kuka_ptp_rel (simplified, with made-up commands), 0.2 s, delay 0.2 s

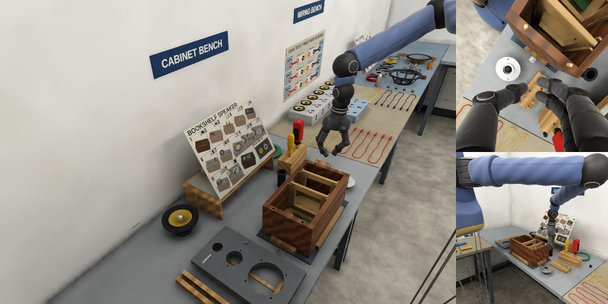R joints 94 75 -115 124 -68 -11 115, 532 -457 186, 4 5 -100, 93 36 6, 15, tips 0 -19 177, 15 18 178, -15 18 178. Torso joints 907. Base. Camera 437 629 890, 40 -73 -56, -90 -44 -6

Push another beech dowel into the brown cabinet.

PTP_REL {A1 -1.31, A2 -0.41, A3 -0.75, A4 -5.40, A5 2.24, A6 0.95, A7 -4.90}
GRIP(14.9)
